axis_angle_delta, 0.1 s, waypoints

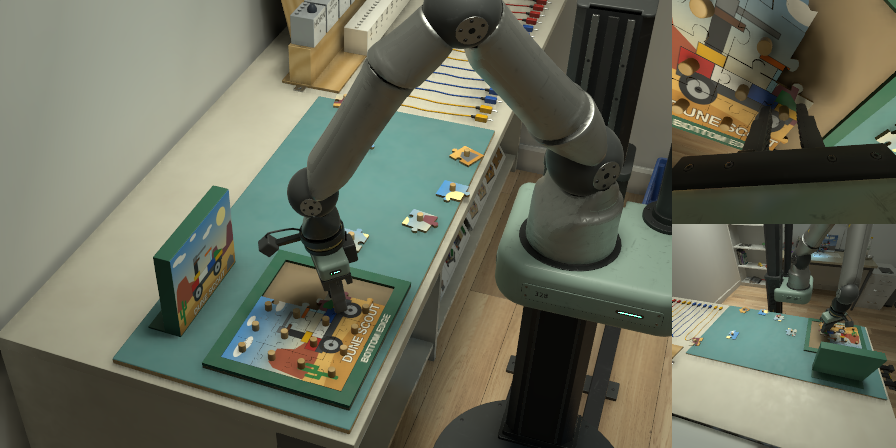R 235 -338 40, -9 13 -99, -82 -57 0, 27. Camera 1342 67 1115, -74 -27 -62, -34 94 -1

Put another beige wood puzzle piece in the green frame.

position: 0.0 0.0 1.5
